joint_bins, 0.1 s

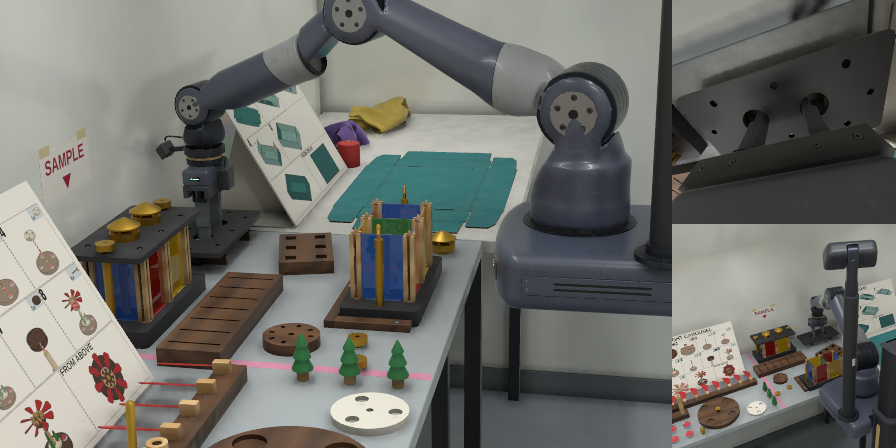R joints 11 74 39 0 67 -12, 686 -126 37, -1 0 -100, 1 -100 0, 47. Torso joints 536. Base. Camera 36 1616 620, 23 -93 -30, -97 -23 -3

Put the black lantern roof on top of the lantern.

127 115 138 128 131 129 87 128 128 128 128
